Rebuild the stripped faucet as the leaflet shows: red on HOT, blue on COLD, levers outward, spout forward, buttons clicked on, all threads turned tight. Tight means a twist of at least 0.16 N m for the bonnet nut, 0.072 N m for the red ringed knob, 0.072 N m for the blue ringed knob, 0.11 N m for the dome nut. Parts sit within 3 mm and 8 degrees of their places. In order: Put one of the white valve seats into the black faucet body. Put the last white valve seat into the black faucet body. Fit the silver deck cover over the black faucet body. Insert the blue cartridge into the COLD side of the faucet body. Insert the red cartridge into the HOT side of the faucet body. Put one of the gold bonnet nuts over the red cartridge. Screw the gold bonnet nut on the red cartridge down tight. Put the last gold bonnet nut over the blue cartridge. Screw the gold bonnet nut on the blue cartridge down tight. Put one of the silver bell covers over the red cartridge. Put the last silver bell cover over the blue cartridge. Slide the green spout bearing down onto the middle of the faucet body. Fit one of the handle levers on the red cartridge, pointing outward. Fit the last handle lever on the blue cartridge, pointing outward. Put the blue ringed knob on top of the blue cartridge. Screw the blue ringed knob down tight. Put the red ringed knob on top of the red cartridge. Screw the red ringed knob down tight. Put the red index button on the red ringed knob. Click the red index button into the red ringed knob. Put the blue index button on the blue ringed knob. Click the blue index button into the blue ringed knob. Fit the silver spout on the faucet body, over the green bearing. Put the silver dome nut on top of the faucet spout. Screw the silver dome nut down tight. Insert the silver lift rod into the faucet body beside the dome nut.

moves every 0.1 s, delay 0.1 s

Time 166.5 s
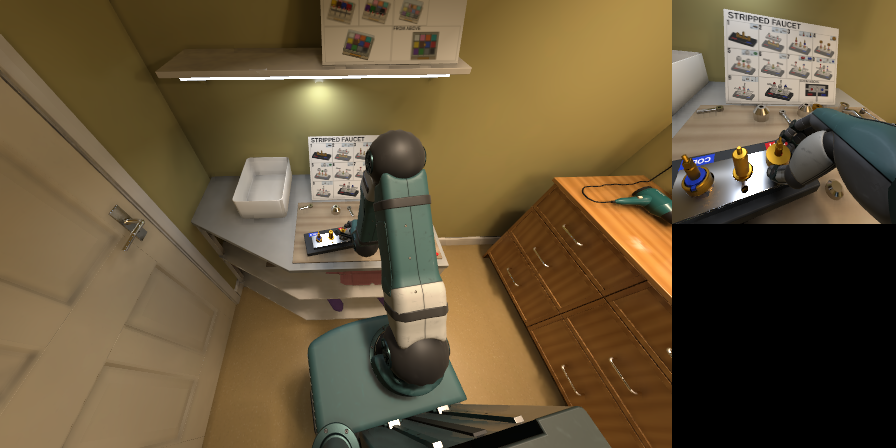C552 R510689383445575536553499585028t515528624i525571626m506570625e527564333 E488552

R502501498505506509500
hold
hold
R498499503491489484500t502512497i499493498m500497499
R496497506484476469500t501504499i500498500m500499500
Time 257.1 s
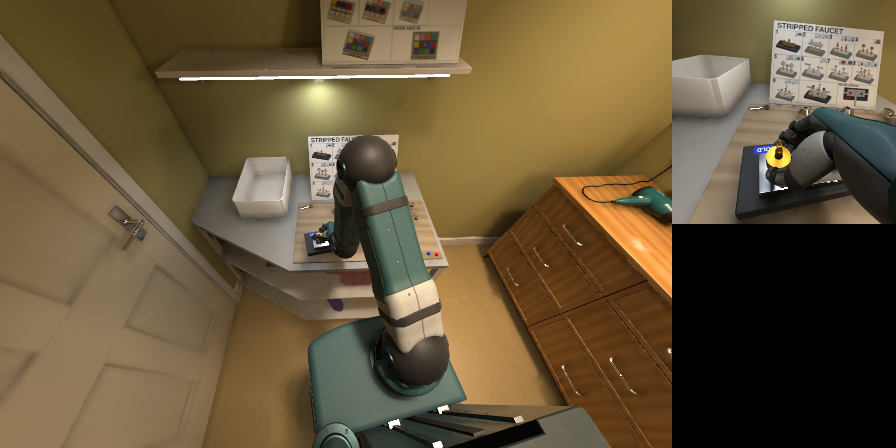C552 R485688379443580519531500595028t515524624i524567625m506568625e514561327 E488552

R500500499500500500500
hold
Rt502511498i499494499m500494499
Rt501504500i500498500m500498500
Rt500499500i500501500m500501500
Rt500497500i500503500m500503500
Rt500495500i500505500m500505500
hold
Rt500498500i500503500m500502500
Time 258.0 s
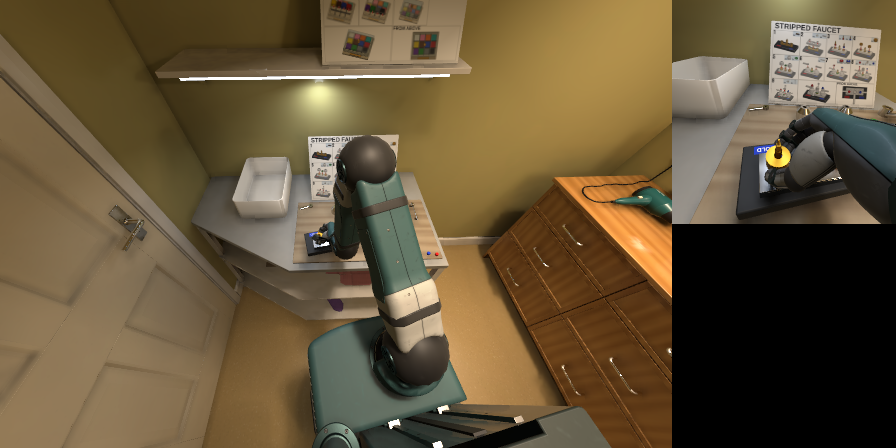C552 R485688379443580519531500595035t515521624i525571626m506571625e514561327 E488552

Rm500501500
Ri499501499
hold
hold
Rm501501500
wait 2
R496499502498485482500
R494498503496468465500
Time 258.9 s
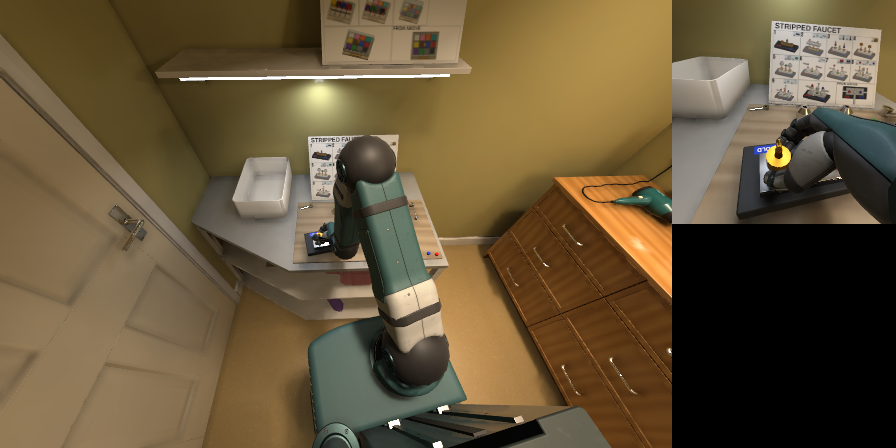C552 R485688379445582517529500596040t515519624i524574625m507575625e514561327 E488552

R493496503498459460500
R494497501503456463500
R494499499509454466500
R494500497515452468500
R496501495521453471500
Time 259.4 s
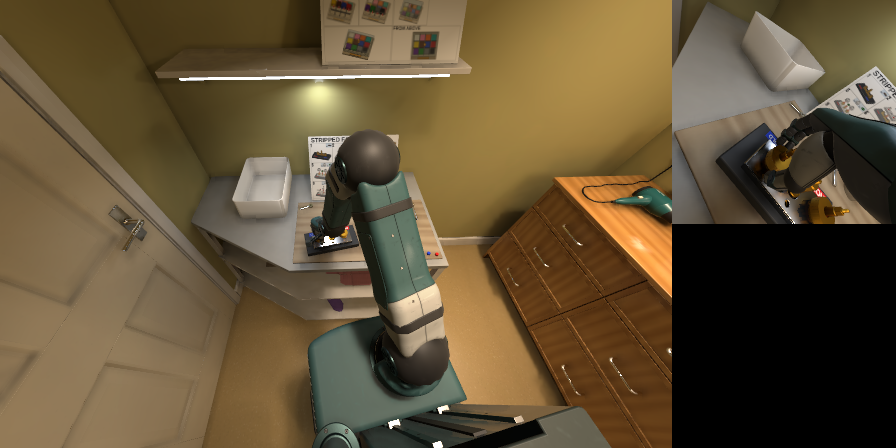C552 R484688379505600505452498588041t515519624i524574625m507575625e513555321 E488552

R497502493527456473500
R499504493534460476500
R499505493537466479500
R500504494525480487500
R500501497510493495500
